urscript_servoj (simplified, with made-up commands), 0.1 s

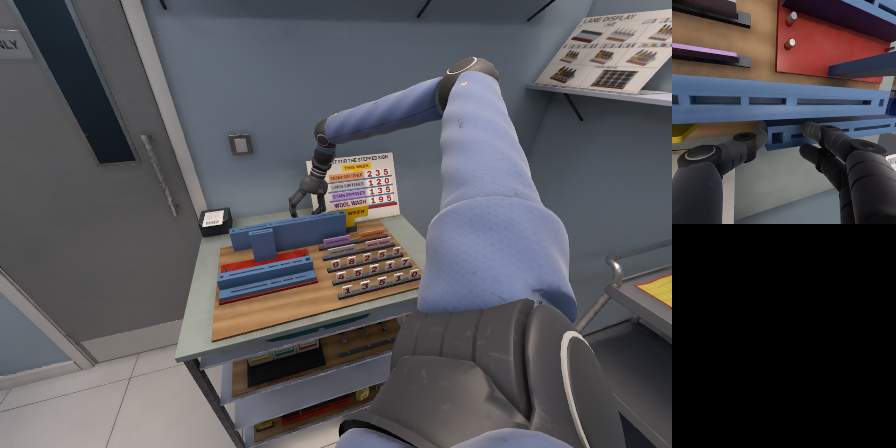R joints -43 116 20 85 -47 34 57, 763 -688 965, 20 30 -93, 53 77 36, 43, tips 0 -33 177, 15 32 178, -15 32 178. Torso joints 681. Base. Head -51 33. Camera 111 -79 1516, 52 -65 -56, -78 -62 0
servoj([-0.7453, 2.0267, 0.3480, 1.4869, -0.8253, 0.5873, 0.9874])
rq_move(183)
set_thumb([0.000, -0.033, 0.177])
set_index([0.015, 0.032, 0.178])
set_middle([-0.015, 0.032, 0.178])
set_torso([0.681])
set_base([0.000, 0.000, 0.0000])
set_head([-0.8974, 0.5820])

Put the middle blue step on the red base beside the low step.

servoj([-0.7183, 2.0281, 0.3405, 1.4874, -0.8448, 0.5972, 0.9818])
rq_move(185)
set_thumb([0.000, -0.032, 0.177])
set_base([0.000, 0.000, -0.0002])
